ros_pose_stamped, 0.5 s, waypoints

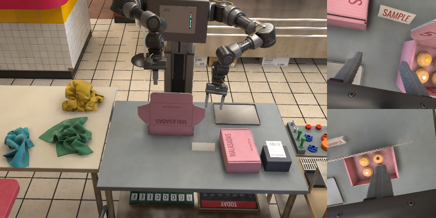R 628 -60 1112, 21 4 -98, 8 -100 -2, 0. L 567 244 940, 38 -7 -92, 4 -99 10, 69. Camera 2071 164 2092, -78 -10 -62, -13 99 0
right_pose: {position: {x: 0.6283, y: -0.0600, z: 1.1122}, orientation: {x: -0.994, y: -0.038, z: -0.105, w: 0.014}}
right_gripper: {position: 0.0000}
left_pose: {position: {x: 0.5672, y: 0.2438, z: 0.9401}, orientation: {x: 0.980, y: 0.029, z: 0.192, w: 0.043}}
left_gripper: {position: 0.0691}

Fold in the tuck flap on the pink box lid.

right_pose: {position: {x: 0.6625, y: -0.0150, z: 1.1093}, orientation: {x: -0.994, y: -0.039, z: -0.104, w: 0.006}}
right_gripper: {position: 0.0002}
left_pose: {position: {x: 0.6042, y: 0.3063, z: 0.9687}, orientation: {x: 0.962, y: 0.003, z: 0.217, w: 0.163}}
